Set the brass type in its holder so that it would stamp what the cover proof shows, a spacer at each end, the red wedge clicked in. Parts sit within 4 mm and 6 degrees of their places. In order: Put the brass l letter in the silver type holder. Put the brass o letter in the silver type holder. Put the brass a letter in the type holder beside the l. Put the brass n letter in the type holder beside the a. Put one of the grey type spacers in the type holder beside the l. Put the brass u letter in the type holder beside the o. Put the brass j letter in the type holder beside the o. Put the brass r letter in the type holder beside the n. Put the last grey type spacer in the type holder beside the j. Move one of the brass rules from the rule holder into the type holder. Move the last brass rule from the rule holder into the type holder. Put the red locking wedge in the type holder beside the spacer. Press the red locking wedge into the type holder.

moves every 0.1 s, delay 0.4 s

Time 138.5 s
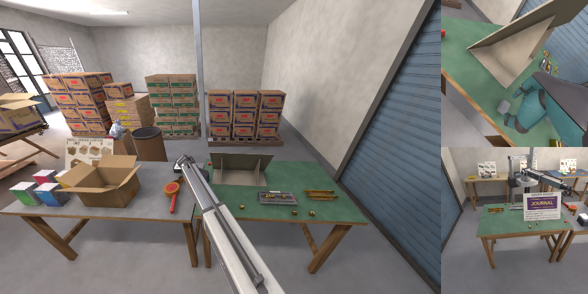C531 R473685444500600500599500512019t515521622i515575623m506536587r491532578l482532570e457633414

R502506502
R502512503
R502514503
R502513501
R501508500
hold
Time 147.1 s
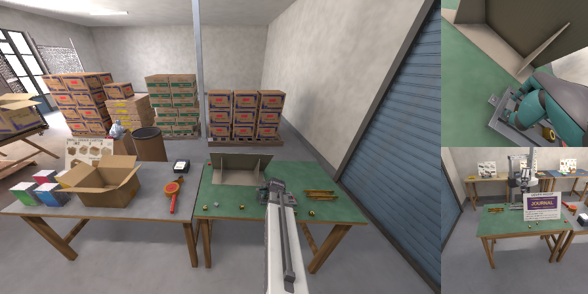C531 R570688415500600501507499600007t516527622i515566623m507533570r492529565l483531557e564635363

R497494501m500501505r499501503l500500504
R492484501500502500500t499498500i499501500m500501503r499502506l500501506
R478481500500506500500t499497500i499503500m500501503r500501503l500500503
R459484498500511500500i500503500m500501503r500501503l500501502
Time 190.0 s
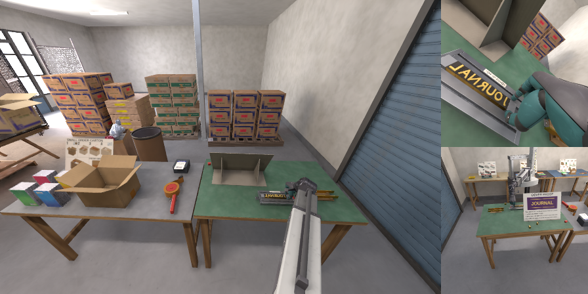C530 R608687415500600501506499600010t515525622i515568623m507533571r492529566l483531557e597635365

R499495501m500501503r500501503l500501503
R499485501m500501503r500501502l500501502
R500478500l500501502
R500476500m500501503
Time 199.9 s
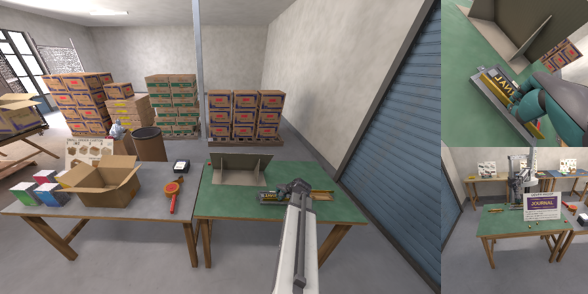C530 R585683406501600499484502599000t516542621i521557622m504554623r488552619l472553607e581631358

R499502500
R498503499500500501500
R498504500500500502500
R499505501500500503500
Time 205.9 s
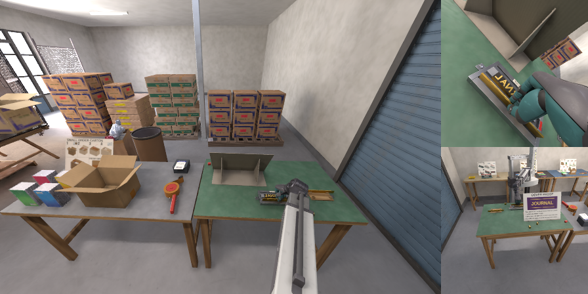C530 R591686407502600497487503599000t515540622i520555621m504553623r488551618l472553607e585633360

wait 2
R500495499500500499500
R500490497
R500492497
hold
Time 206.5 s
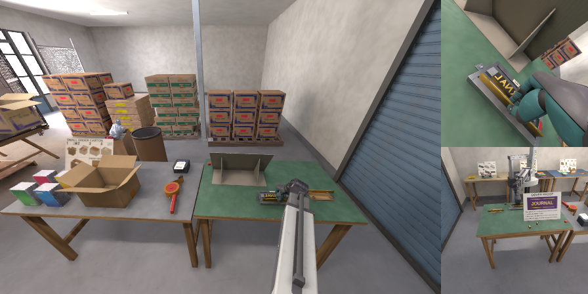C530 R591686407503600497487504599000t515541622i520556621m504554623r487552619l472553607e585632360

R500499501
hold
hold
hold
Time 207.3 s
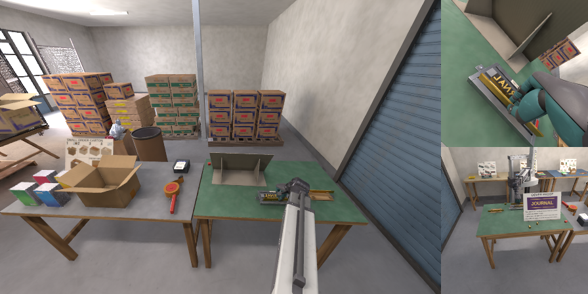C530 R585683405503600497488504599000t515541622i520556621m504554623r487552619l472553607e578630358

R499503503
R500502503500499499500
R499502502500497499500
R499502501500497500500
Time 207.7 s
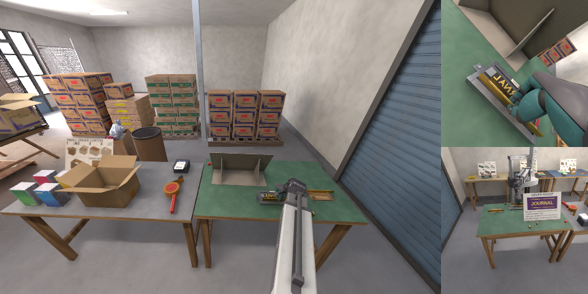C530 R584684406507600496494504600000t515541622i520556621m504554623r487552619l472553607e576631358

hold
R500501500
R499502500500501500500
R498503500500501501500
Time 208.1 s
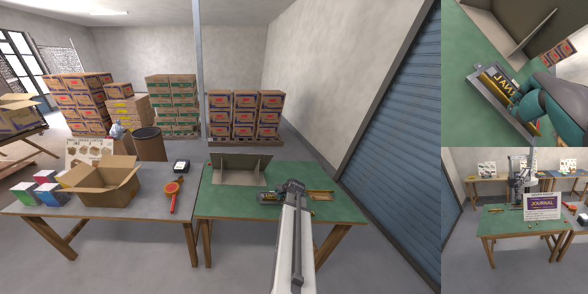C530 R584685407508600497491504600000t515541622i520556621m504554623r487553619l472553607e575632359

R498504500500500503500
R500500501500500500500
R499500501500500499500
hold
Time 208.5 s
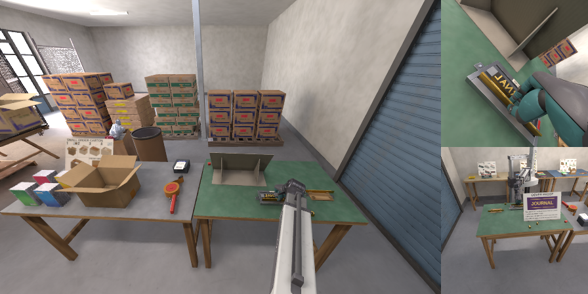C530 R590686407507600497491503600000t515541622i520556621m504554623r487553619l472553607e582632359

hold
hold
Rt502518492m501493496
hold
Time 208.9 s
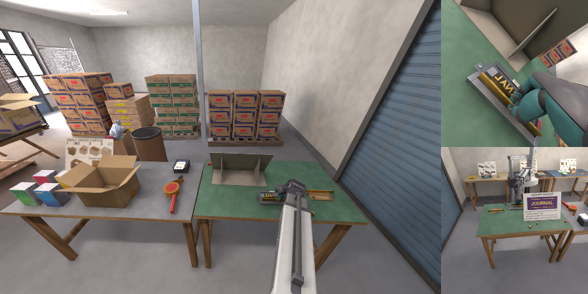C530 R590686407506600498491503600000t515541622i520556621m504554623r487553619l472553607e582633359

R499497499
R500492497
R500492497
R500495499
R500498501
hold
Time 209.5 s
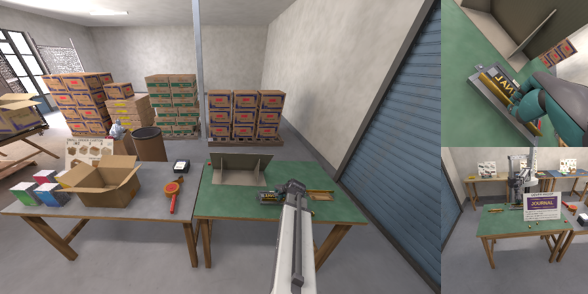C530 R584685406506600497491503600000t515541622i520556621m504554623r487553619l472553607e575632358

R500500501
hold
hold
R500500501
hold
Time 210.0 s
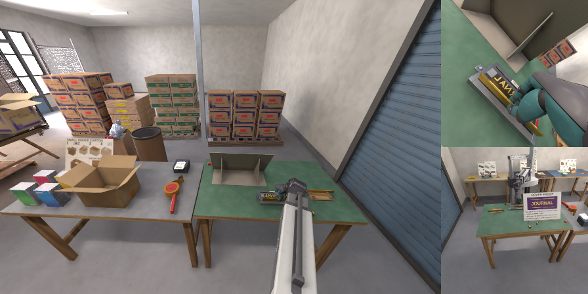C530 R584683405506600497491503600000t515541622i520556621m504554623r487553619l472553607e575631357

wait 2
R500501502499501498500
R500502503500502496500
R499503504500501497500
R499504503
R500504503500501499500
R500502502500502499500
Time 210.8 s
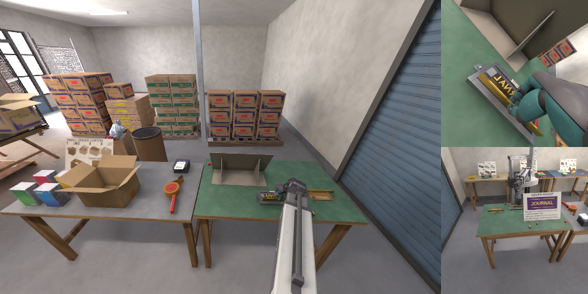C530 R590684406508600497492504600000t515541622i520556621m504554623r487553619l472553607e581631358

R500501501500502500500
R500501501500502500500
R499502501
R499502500
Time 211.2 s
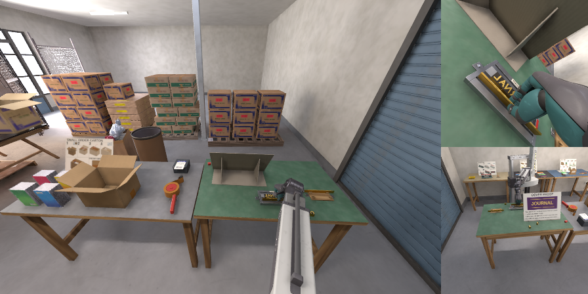C530 R584685407510599497494504600000t515541622i520556621m504554623r487553619l472553607e574632359

R499503499500499501500
R498504500500499502500
R500500501500500500500
hold
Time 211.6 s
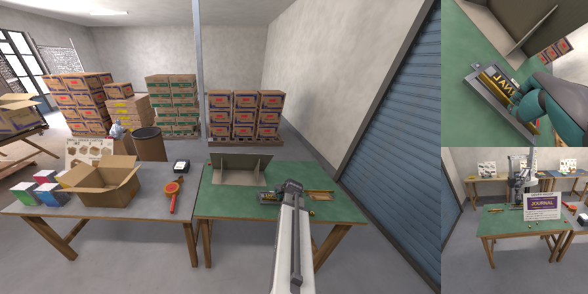C530 R590686408510599497496504600000t515541622i520556621m504554623r487553619l472553607e579632359

hold
hold
hold
hold
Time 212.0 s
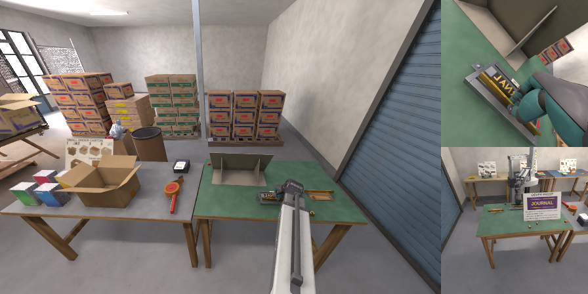C530 R590686408510599497495503600000t515541622i520556621m504554623r487553619l472553607e580633359

R500495499500500499500
R500490497499499498500
R499492497
Rt503517492m500494497
R500500501
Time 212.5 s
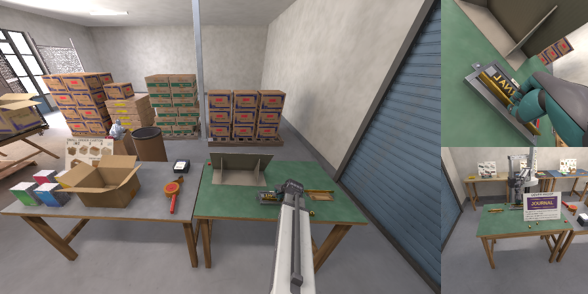C531 R590687405510599497496503600000t515541622i520556621m504554623r487553619l472553607e579634356

hold
hold
R500500501501499500500
R501501501502497499500
R501501501502498499500
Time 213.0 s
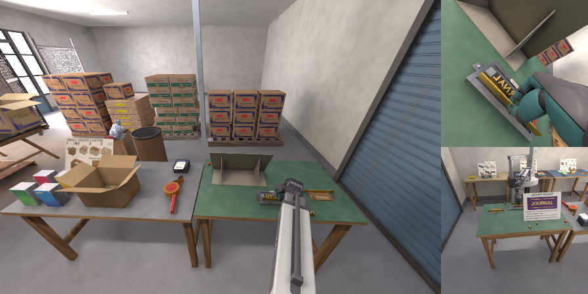C531 R590685404511599496495504600000t515541622i520556621m504554623r487553619l472553607e579632356

R500502501
hold
R499500501
hold
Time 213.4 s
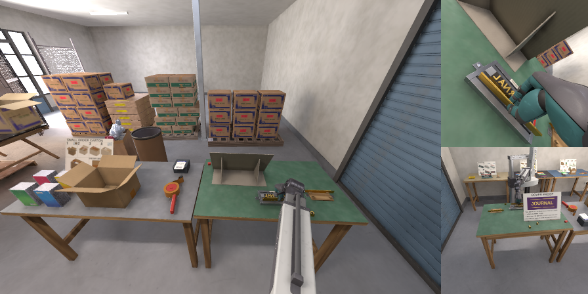C530 R591684405512599499494502600000t515541622i520556621m504554623r487553619l472553607e579631357

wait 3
R499501501
R499502501
R499502501499499500500t501517492
R500502501
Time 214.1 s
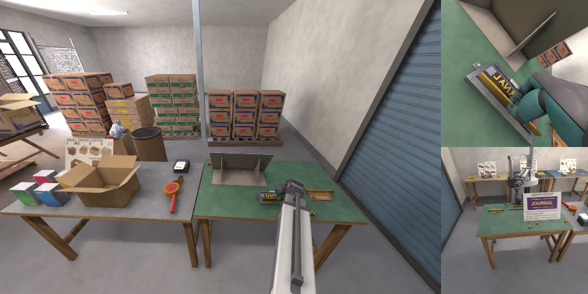C530 R585684406512599499492502600000t515541622i520556621m504554623r487553619l472553607e573632357

R500503501500500500500
hold
hold
hold
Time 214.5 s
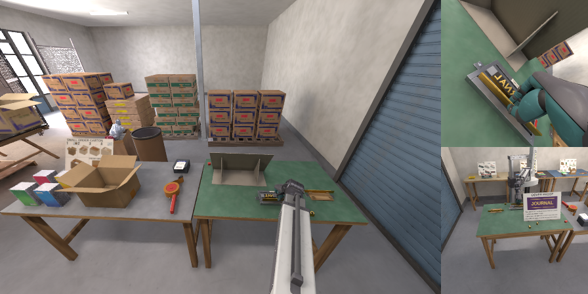C530 R591685405512599498493502600000t515541622i520556621m504554623r487553619l472553607e579632357

R499500501
R499501501500500501500
R499502501500500502500
R498502501500500502500
R498502501500500502500
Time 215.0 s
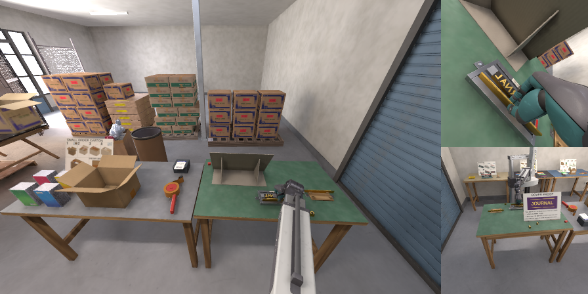C530 R590685407512599499491502600000t515541622i520556621m504554623r487553619l472553607e580633358

R500502501500500503500
R501502501500500503500
R500502501500500502500
R500502501
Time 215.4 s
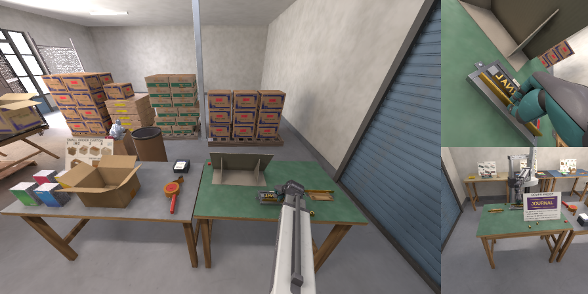C530 R590686407510599499491502600000t515541622i520556621m504554623r487553619l472553607e580633358

hold
hold
hold
Rt501509497i500495499m501497499
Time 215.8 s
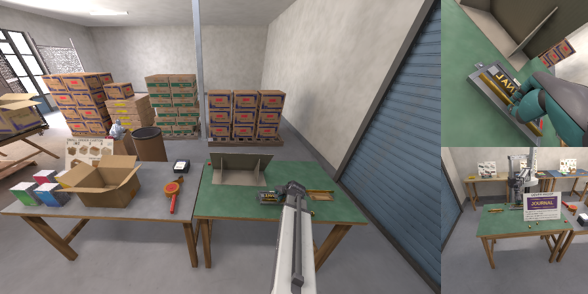C530 R590687407506600499491502600000t515541622i520556621m504554623r487553619l472553607e582634358

Rt500499500i500499500m500499500
Ri500501500m500501500r500501500l500501500
hold
Rt500500499i500501500m500502499r500502500l500502500
Ri500501500r500502500l500502500
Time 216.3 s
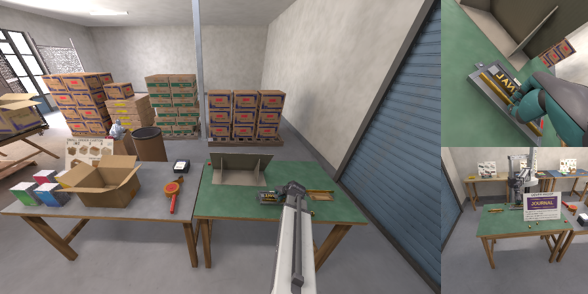C531 R590689404506600499492502600000t515541622i520556621m504554623r487553619l472553607e581636355

Rt500496499i500505501m500505500r500505500l500505501
Rt500495500m500505501r500506501l500507501
Ri501503501r500506501l501506500
Rl501505500
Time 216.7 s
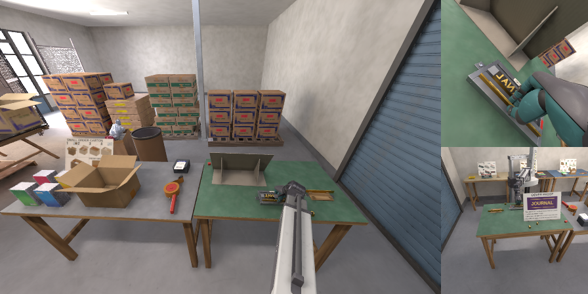C530 R590687407506600499491502600003t515538622i520557622m504555623r487554619l472554607e582634358

R501495501t500500501m500503500l500504500
R503484501l500502500
R515479505500501501500t500498500i500503500m500504500r500504500l500504500
R534483510t500497499i500504500m500504500r500504500l500504500
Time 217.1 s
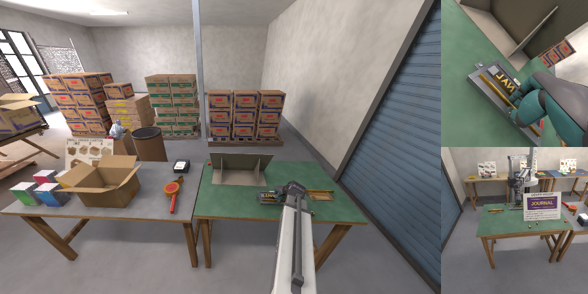C530 R590687407506600499491502600011t515534621i520561622m504559622r487560619l472560608e582634358

R549490514500502501500
R555496515500503501500t500498500
R556499516500503501500
R555500516501503501500
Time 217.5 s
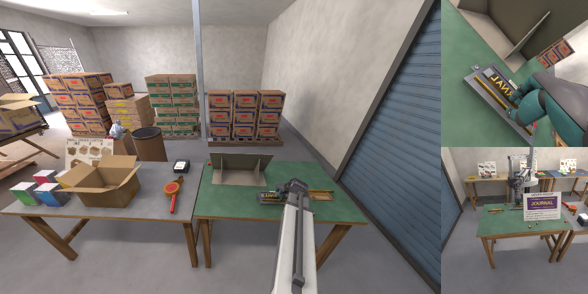C531 R593684405505600499493501600014t515533622i521562623m504562623r487562619l473564608e584632356

R555500515501503500500
R555500515500503500500t501500500
R555500515500503500500
R555500515500503500500
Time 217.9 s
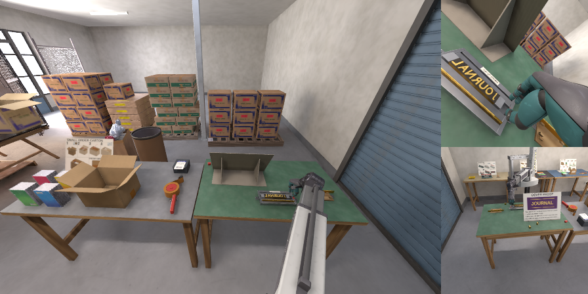C530 R616679414503600499495501600020t514530622i521565623m504565623r487565619l472567608e605628366

R554500515501503501500
R553501515501503501500
R543505512
R527510508500502499500
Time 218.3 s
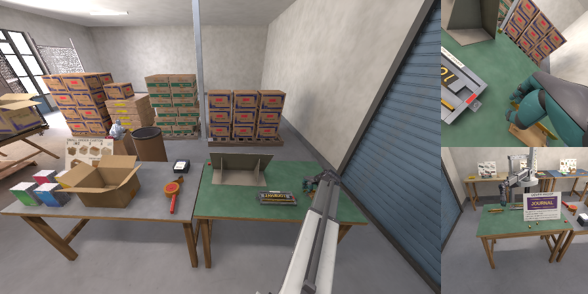C530 R635679419502600499500501600020t515530622i521565623m504565623r487565619l472568608e621628373

R512510505
R503505502
hold
R499500500
